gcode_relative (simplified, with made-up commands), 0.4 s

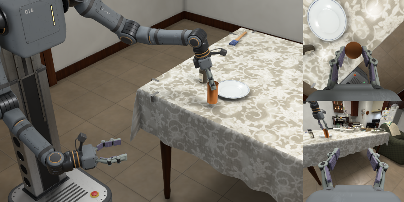R 581 -53 121, 52 85 0, 85 -52 0, 80. L 568 526 123, 22 21 -95, 69 -73 0, 49. Camera 1486 -843 1088, -58 61 -54, 74 67 -4

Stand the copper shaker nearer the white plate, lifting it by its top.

T2 G91 G1 X-0.1 Y1.0 Z-11.3 A-0.2 B0.2 C0.3 S39.1
